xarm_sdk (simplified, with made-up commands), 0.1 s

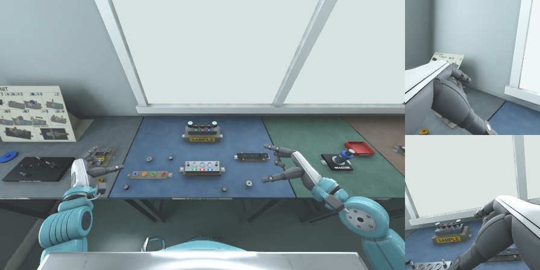R 350 -211 215, 35 79 -50, 93 -26 25, 72, tips 15 -12 123, 16 105 124, 6 44 74. L 383 343 189, 83 -19 -53, -44 -80 -40, 71, tips 15 12 123, 16 -105 124, 6 -43 78. Base. Head 0 48. Camera 118 0 606, 67 0 -74, 0 -100 0
right.set_servo_cartesian([350.4, -211.0, 214.9, 153.6, -56.4, 96.8])
right.set_gripper_position(636)
right.move_thumb(15.2, -12.3, 123.0)
right.move_index(15.8, 105.4, 123.9)
right.move_middle(6.1, 43.6, 74.3)
left.set_servo_cartesian([382.9, 343.1, 189.4, -143.0, -48.3, -58.1])
left.set_gripper_position(633)
left.move_thumb(15.2, 12.2, 123.0)
left.move_index(15.8, -105.3, 123.9)
left.move_middle(6.2, -43.2, 78.1)
base.move(0.0, 0.0, 0.0)
head.move(0.1, 48.0)

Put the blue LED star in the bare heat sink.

right.set_servo_cartesian([355.4, -211.1, 214.8, 154.6, -56.0, 96.0])
right.set_gripper_position(591)
right.move_thumb(15.2, -6.3, 124.0)
right.move_index(14.8, 99.4, 124.9)
right.move_middle(6.1, 43.5, 74.2)
left.set_servo_cartesian([387.7, 343.0, 189.1, -144.2, -47.8, -57.7])
left.set_gripper_position(586)
left.move_thumb(15.2, 6.2, 124.0)
left.move_index(14.8, -99.3, 124.9)
left.move_middle(6.1, -43.4, 74.1)
